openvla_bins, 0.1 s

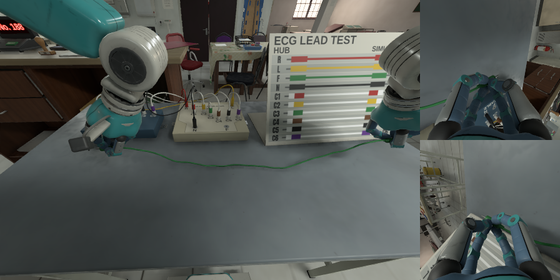R 439 -8 332, 60 53 60, -67 -7 73, 2, tips 0 -3 120, 13 0 121, 0 12 121, -5 0 122. L -228 10 311, -61 57 56, -62 10 -78, 4, tips 0 5 123, 13 0 122, 0 -12 121, -4 0 121. Base. Head -2 41. Camera 1149, 0 -75 -66

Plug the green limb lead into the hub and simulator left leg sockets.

128 128 128 128 128 128 0 128 128 128 128 128 128 128 128 128 128 128 128 128 128 128 128 128 128 0 128 128 128 128 128 128 128 128 128 128 128 128 128 128 128 128 128
